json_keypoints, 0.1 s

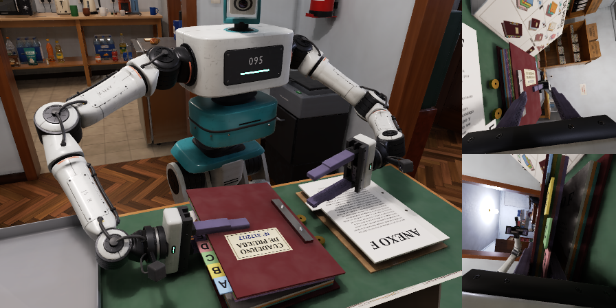R 465 -248 54, 19 97 -13, -2 -12 -99, 28. L 502 -83 128, 0 -99 -16, 0 -16 99, 64. Base. Camera 907 -564 536, -74 48 -48, 53 85 2
{"right": {"points": [442.6, -365.2, 69.5, 466.0, -245.4, 78.3, 465.0, -251.4, 30.4]}, "left": {"points": [502.0, 35.3, 147.9, 501.5, -89.9, 170.1, 501.7, -76.3, 86.8]}, "base": [0.0, 0.0, 0.000]}

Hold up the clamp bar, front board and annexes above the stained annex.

{"right": {"points": [441.6, -364.7, 74.6, 464.8, -246.6, 72.5, 464.6, -248.6, 52.6]}, "left": {"points": [501.3, 35.7, 148.1, 500.7, -89.5, 170.7, 501.1, -76.1, 87.3]}}
